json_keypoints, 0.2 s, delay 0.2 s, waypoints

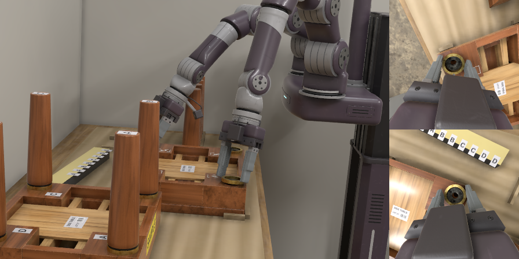R 539 246 949, 46 27 -85, 49 -87 -1, 54. L 303 540 948, 16 27 -95, 86 -51 0, 54. Base. Camera 344 2016 1391, 4 -97 -22, -100 -5 6
{"right": {"points": [483.4, 214.5, 1050.8, 520.7, 278.5, 949.4, 556.9, 214.1, 949.0]}, "left": {"points": [284.4, 508.0, 1061.9, 334.9, 521.7, 947.8, 271.1, 559.0, 948.0]}, "base": [0.0, 0.0, 0.000]}

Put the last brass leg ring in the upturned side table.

{"right": {"points": [490.8, 218.2, 1053.1, 523.6, 274.6, 947.5, 555.0, 219.3, 946.9]}, "left": {"points": [287.8, 512.9, 1059.6, 329.9, 522.0, 943.1, 274.6, 554.5, 943.3]}, "base": [0.2, -0.8, 0.000]}
